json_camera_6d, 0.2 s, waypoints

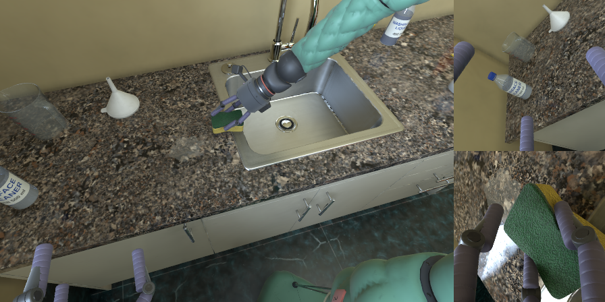R -13 -101 721, -73 45 52, 24 -55 80, 53. L -166 129 279, -34 -68 65, 90 -5 43, 102. Camera 1524, -3 -55 -84
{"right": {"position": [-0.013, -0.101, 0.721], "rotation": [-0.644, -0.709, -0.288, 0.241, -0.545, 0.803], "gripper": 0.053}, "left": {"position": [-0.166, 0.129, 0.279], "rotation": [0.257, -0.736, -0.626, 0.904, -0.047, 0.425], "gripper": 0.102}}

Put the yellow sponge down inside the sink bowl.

{"right": {"position": [0.023, -0.106, 0.721], "rotation": [-0.613, -0.744, -0.265, 0.310, -0.535, 0.786], "gripper": 0.052}, "left": {"position": [-0.166, 0.129, 0.279], "rotation": [0.257, -0.736, -0.627, 0.903, -0.047, 0.426], "gripper": 0.102}}
